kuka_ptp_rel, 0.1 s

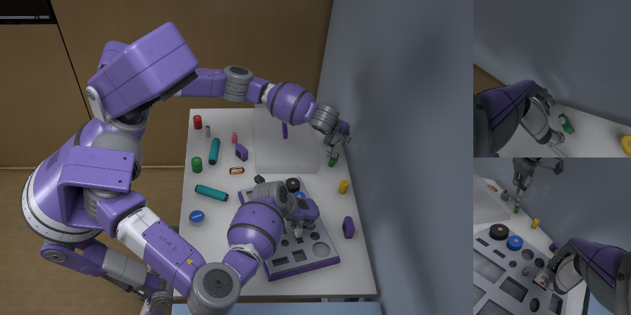R joints 107 46 -90 114 46 -64 60, 531 -94 100, -1 0 -100, 95 30 -1, 12, tips 15 31 124, 24 59 125, 6 57 125, -10 43 56. L joints 101 23 -71 62 33 -89 87, 685 210 89, -1 0 -100, -64 -77 1, 58, tips 15 -11 125, 24 -83 126, 6 -83 125, -10 -40 66. Torso joints 381. Base. Camera 350 -761 1141, 1 66 -75, 100 -1 0

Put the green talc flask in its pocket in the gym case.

R: PTP_REL {A1 -0.67, A2 -0.36, A3 -0.13, A4 -0.60, A5 -0.74, A6 0.25, A7 0.41}
R: GRIP(0.0)
L: PTP_REL {A1 -0.38, A2 -0.80, A3 0.17, A4 -2.16, A5 -0.17, A6 0.91, A7 0.26}
L: GRIP(57.7)
